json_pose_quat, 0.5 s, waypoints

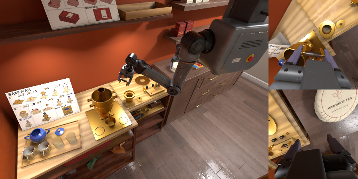R 464 1 973, 0 0 -100, 0 -100 0, 94. L 253 589 1060, 15 23 -96, -56 -78 -28, 71. Base. Camera -565 763 1732, 71 -22 -67, -28 -96 3
{"right": {"position": [0.464, 0.001, 0.973], "rotation": [0.000, -1.000, 0.000, 0.000], "gripper": 0.094}, "left": {"position": [0.253, 0.589, 1.060], "rotation": [0.135, -0.943, 0.302, -0.038], "gripper": 0.071}, "base": [0.000, 0.000, 0.000]}

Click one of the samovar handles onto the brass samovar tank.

{"left": {"position": [0.211, 0.769, 1.120], "rotation": [0.125, -0.873, 0.471, 0.022], "gripper": 0.060}}
